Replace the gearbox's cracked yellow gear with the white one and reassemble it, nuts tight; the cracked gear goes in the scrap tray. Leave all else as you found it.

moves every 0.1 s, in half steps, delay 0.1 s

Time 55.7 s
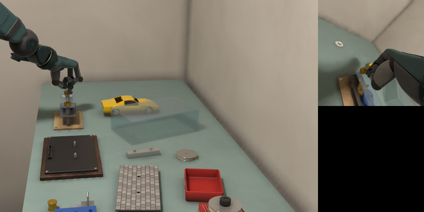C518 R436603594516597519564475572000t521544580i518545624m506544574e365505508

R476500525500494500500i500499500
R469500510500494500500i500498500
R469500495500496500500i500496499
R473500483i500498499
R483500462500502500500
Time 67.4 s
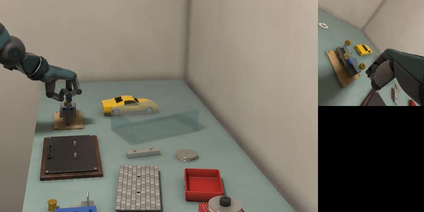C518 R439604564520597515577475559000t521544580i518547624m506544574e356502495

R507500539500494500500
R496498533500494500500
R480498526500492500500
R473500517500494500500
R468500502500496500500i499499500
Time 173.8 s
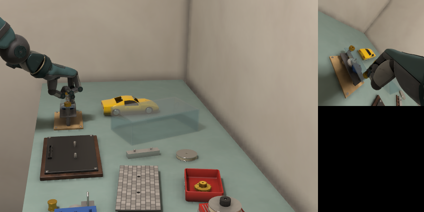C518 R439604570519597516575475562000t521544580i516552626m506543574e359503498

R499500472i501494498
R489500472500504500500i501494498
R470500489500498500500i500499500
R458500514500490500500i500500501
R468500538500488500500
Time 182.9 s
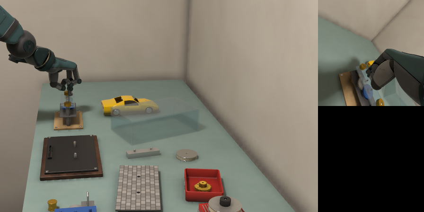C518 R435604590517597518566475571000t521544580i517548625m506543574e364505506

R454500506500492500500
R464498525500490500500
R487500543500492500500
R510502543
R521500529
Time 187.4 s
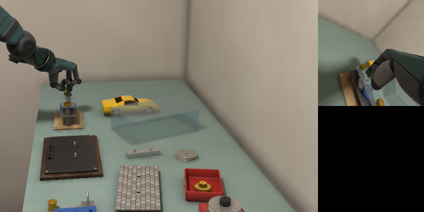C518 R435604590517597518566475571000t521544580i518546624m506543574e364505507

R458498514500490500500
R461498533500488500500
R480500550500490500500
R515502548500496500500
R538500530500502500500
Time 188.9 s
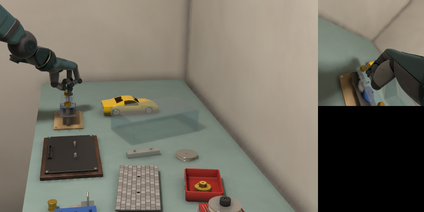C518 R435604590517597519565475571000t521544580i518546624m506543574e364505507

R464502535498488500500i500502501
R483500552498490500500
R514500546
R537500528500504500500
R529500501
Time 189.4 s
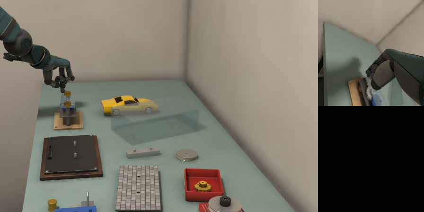C518 R430604598516597519560476576000t521544580i518546624m506543574e364506510

R509500482502504500500
R504498477502504500500
R508500478500504500500
R512500478500504500500
R512500476500504500500i500495498
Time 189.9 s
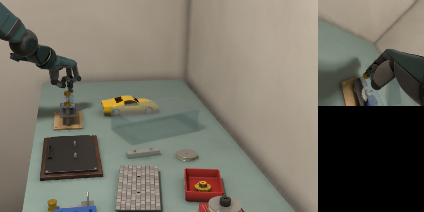C518 R434604596516597519563475574000t521544580i517552626m506543574e365506510

R503500471498504500500i500494498
R492500469
R471500483500498500500
R456500506500492500500i500501500
R462500535500490500500
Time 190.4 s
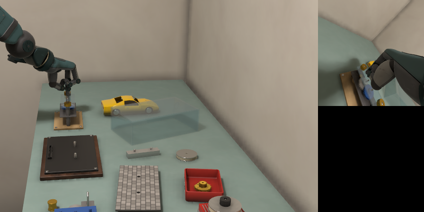C518 R433604590517597518564475572000t521544580i518546624m506543574e363505506

R481500552500490500500
R514500546500496500500
R540500530500504500500
R531500503
R509500480500504500500
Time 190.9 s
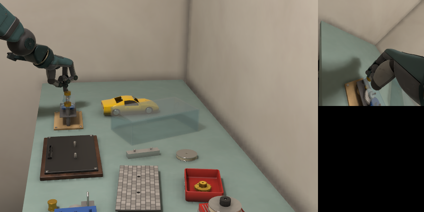C518 R432604599516597519561475575000t521544580i518545623m506543574e365506511

R502498475500504500500
R506500479500504500500i499502501
R512500476500504500500
R514500473500506500500
R505500471i501495499
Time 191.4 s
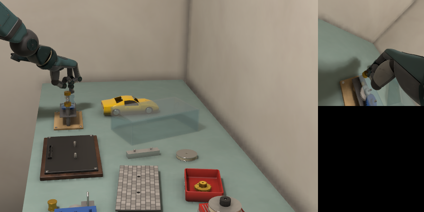C518 R435604595516597519563475573000t521544580i516552626m506543574e365506509

R496500468500504500500i501495499
R494500479i500498499
R499500492i500501500
Ri500502501
Ri500502501
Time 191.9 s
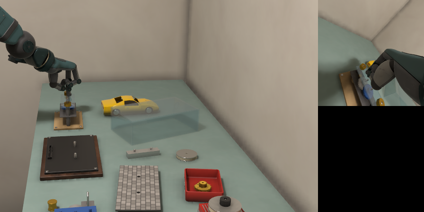C518 R435604590517597519566475571000t521544580i518545624m506543574e364505506

R500496500
R500486500
R500472498
R495456493504500497500
R487442486507500493500
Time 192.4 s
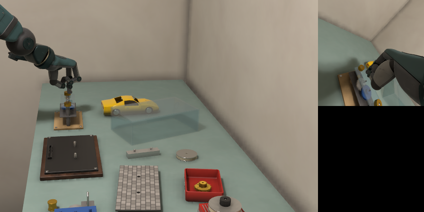C518 R435601589517597518566475571000t521544580i518547624m506543574e362504505

R480430479508500490500
R477422476510500490500
R479426475511500492500
R482438477509500492500
R485454482507500493500
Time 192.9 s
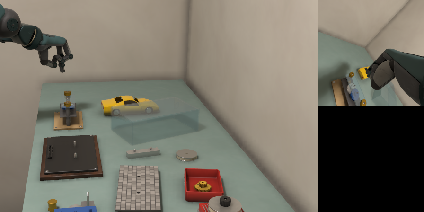C518 R431583584524593526563464568000t521544580i518548624m506543574e350501491

R490470488505500495500
R495486495504500497500
hold
hold
Ri500501500
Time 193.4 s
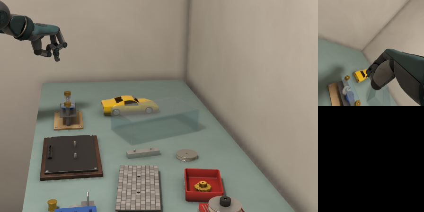C518 R428575582528591530562458567000t521544580i518548624m506543574e344501486

Rt499500508i499509503m500500504
Rt498492529i499527505m499503520
Rt495468542i501541503m498524542
Rt495449534i503547498m498555545
Rt496454517i502532496m499553530
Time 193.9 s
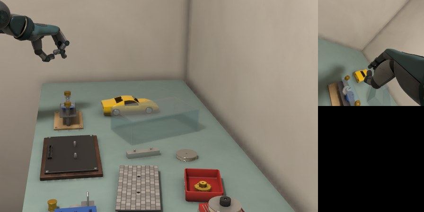C518 R428576582528591530562459567022t518529616i517579629m505553606e344501486

Rt498471502i503519496m500540510
Rt499487498m500519500
hold
Rt500497499
hold
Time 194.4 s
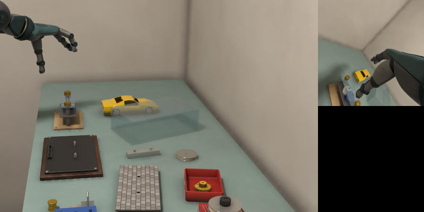C518 R428576582528591530562459567096t515488623i521604625m504605625e344501486

hold
hold
hold
hold
hold
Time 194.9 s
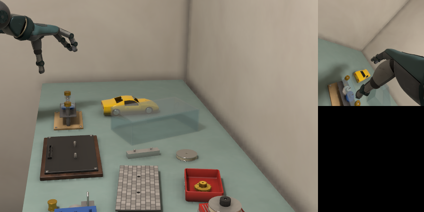C518 R428576582528591530562459567096t515488623i521604625m504606625e344501486

hold
hold
hold
hold
hold
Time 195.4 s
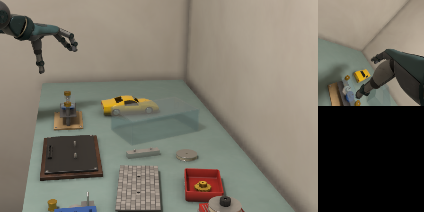C518 R428576582528591530562459567096t515488623i521604625m504606625e344501486

done
